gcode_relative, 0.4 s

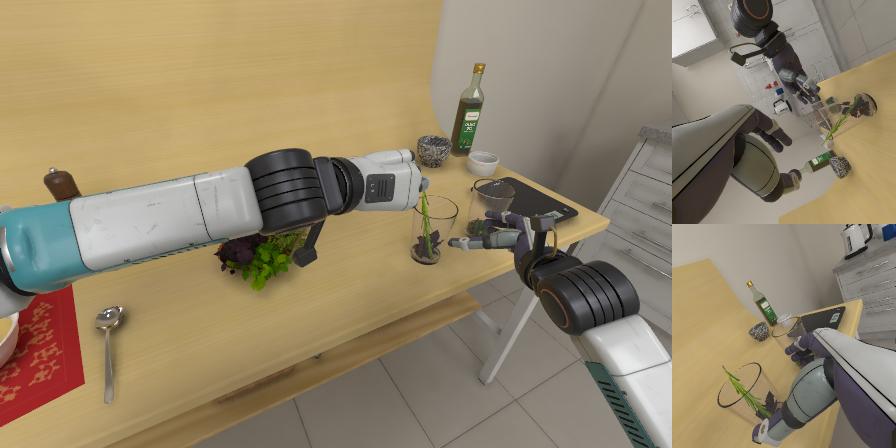R 426 -461 123, 90 24 -38, 26 -97 0, 93, tips 15 -11 122, 21 104 119, 4 105 123, -13 106 119, -28 101 99. L 475 -299 232, 77 -55 -32, 57 82 0, 34, tips 15 -23 122, 23 -72 123, 6 -72 123, -8 -31 78, -18 -32 70. Camera 125 -38 470, 72 -35 -59, -43 -90 0

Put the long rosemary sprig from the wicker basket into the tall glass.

T1 G91 G1 X-18.4 Y-4.9 Z13.7
T2 G91 G1 X0.0 Y0.4 Z0.0 A0.0 B0.0 C0.0 S33.6
